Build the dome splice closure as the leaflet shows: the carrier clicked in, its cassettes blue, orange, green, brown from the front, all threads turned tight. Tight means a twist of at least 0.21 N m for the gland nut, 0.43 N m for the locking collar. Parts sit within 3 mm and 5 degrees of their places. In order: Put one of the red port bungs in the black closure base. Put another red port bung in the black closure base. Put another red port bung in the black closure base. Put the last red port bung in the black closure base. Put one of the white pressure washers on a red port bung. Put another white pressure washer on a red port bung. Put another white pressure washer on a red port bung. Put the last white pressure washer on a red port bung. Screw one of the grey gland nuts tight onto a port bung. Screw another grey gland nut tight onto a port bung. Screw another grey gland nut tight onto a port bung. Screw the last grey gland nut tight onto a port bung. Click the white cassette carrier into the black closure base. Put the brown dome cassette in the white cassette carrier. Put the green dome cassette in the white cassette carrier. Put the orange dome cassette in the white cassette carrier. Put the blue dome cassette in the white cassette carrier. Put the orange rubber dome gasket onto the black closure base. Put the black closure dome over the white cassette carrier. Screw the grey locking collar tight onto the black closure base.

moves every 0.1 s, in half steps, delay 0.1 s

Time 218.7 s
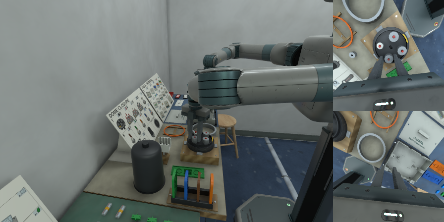C524 R563610518500600500487500599030e623535578 L530625438500600500579500438038e533532357

L502498498500510500500
L500498498502546502500
Re494502498 L500498498502588500500e500496502
L500498498500620500500
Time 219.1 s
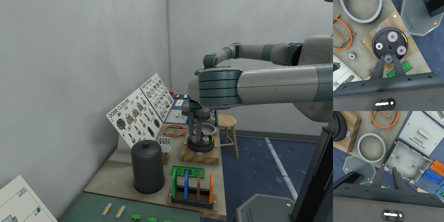C524 R563610518500600500487500599030e623535578 L530625438500600500574500433029e533532357

L500498498500632500500
L500498498500634500500
L500498498502634500500e500498502
L500498498502634500500
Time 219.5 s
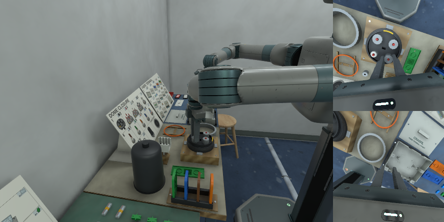C524 R563610518500600500487500599030e623535578 L530625438500600500512500401029e533532357

L500498498500634500500
L500498498500636500500
L500498498502636500500
L500498498502636500500e500502500
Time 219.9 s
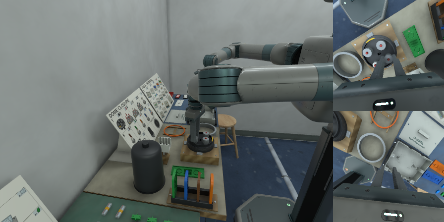C524 R563610518500600500487500599030e623535578 L530625438500600500439500421029e533531358

L500498498500634500500
L500498498500634500500
L500498498500634500500e500500500
L500498498500634500500
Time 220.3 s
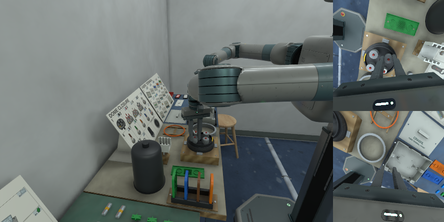C524 R563610518500600500487500599030e623535578 L530626438500600500401500487029e533531358

L500498498500634500500
L500498498500634500500e500500500
L500498498500636500500
L500498498500636500500
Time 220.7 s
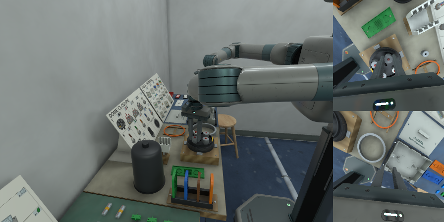C524 R563610518500600500487500599030e623535578 L530626438500600500420500560029e533531358

L500498498500636500500e500500502
L498498498500634500500
L498498498500634500500
L498498498500634500500e500500502
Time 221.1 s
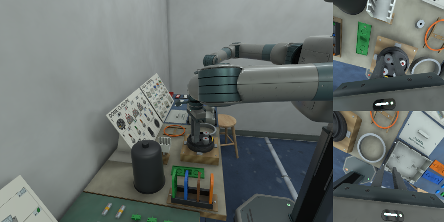C524 R563609518500600500487500599030e623535578 L530626438500600500487500599029e533531358

L498498498500634500500
L498498498500634500500
L498498498500634500500
L500498498500636500500e500500504
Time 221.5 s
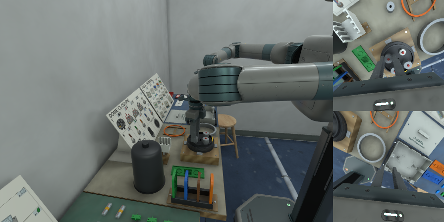C524 R563610518500600500487500599030e623535578 L530626438500600500560500580029e533531358

Re496510498 L500498498500628500500
L500498498500592502500
hold
hold
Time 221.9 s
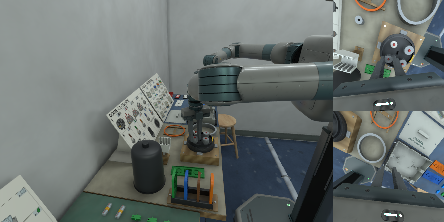C524 R563610518500600500487500599030e623536578 L530626438500600500599500517029e533531358

L498498498500504500500
hold
hold
hold
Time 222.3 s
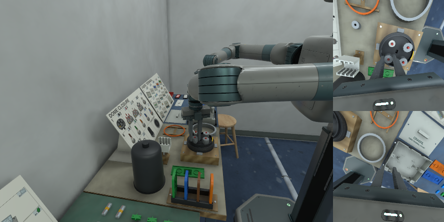C524 R563609518500600500487500599030e623536578 L530626438500600500599500513029e533531358

L500498498
hold
hold
hold
L502498498500500500500
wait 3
L500498498500498502510
L498498498500488502509
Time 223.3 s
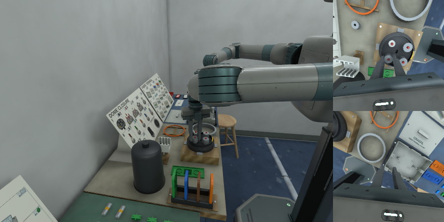C524 R563610518500600500487500599030e623536578 L531626438501600500599499513029e533531358

L498498498500452502500
L500498498500410500500
L502498498500380500500
L502498498500368500500e500504502
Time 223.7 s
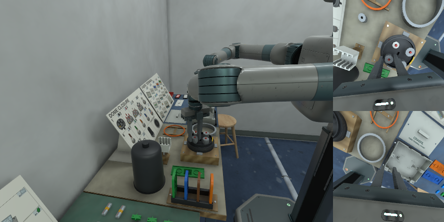C524 R563610518500600500487500599030e623536578 L530626438500600500586500551038e533531358

L502498498500366500500
L502498498500366500500
L502498498500366500500
L502500496500366500500e500502500
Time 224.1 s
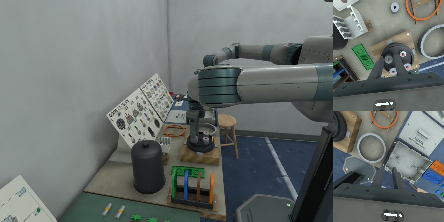C524 R563610518500600500487500599030e623536578 L530625438500600499535500594038e533531358

L502500496502364500500
L502498496502364500500
L502498498500364500500
L502498498500366500500
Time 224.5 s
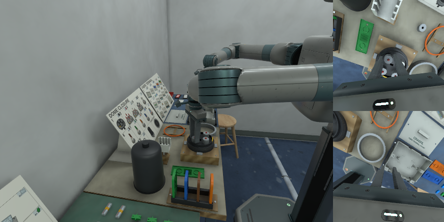C524 R563610518500600500487500599030e623536578 L530626438500600500459500591038e533532357

L502498498500366500500e500504502
L502498498500366500500
L502498498500366500500
L502498498500366500500
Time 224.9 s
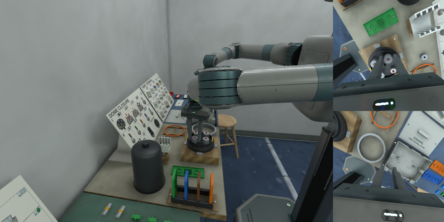C524 R563610518500600500487500599030e623535578 L530626438500600500407501536038e533532357

L500498498500366502500e498504500
L500496498500364502500
L500498498500364502500
L502498498502364500500e498504500
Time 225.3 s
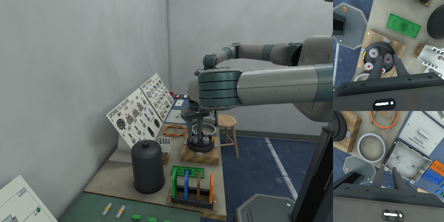C524 R563610518500600500487500599030e623536578 L530625438500600500413500450038e533533357

L502498498502366500500
L502498496500366500500
L502498498500366500500
L502498498500366500500e500504504
